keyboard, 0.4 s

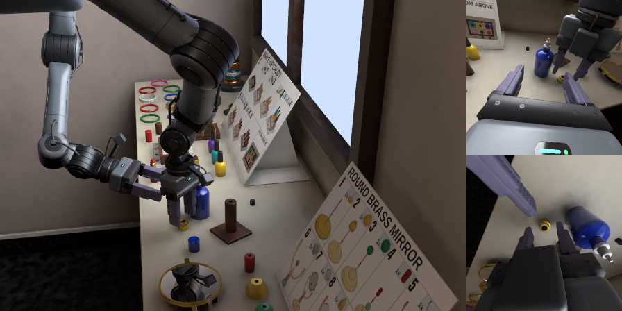R -128 759 1184, 0 100 0, 54 0 84, 48. L -185 722 1260, 95 26 -15, -16 0 -99, 78. Base. Camera 799, 0 45 89, 100 1 0

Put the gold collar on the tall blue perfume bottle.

R> f22
